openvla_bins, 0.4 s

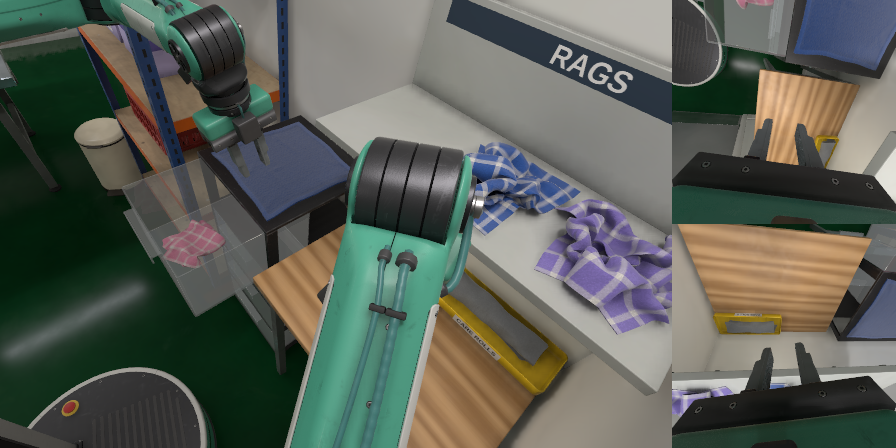R 90 44 442, 18 32 93, -80 -50 33, 31. L -144 -106 607, 9 59 80, 77 -55 32, 31. Base. Camera 1575, 9 -65 -76

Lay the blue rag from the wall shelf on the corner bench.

162 112 114 121 124 134 71 170 126 104 113 106 83 72 128 128 128
